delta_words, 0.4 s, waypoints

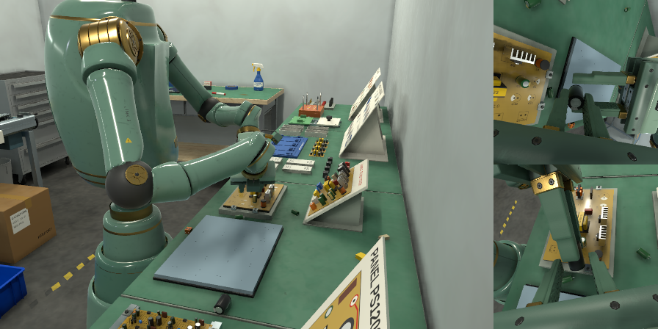R 10 412 1012, -4 71 71, 100 0 5, 38. L 10 397 1035, 4 71 -70, -15 -69 -70, 21. Base. Camera 1306, 0 32 95, 100 0 0

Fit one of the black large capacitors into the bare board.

R right 11 up 4 near 58 tipnear 6 cw 2 tipleft 2 L right 12 up 4 away 26 tipaway 8 cw 14 tipright 11 close 6
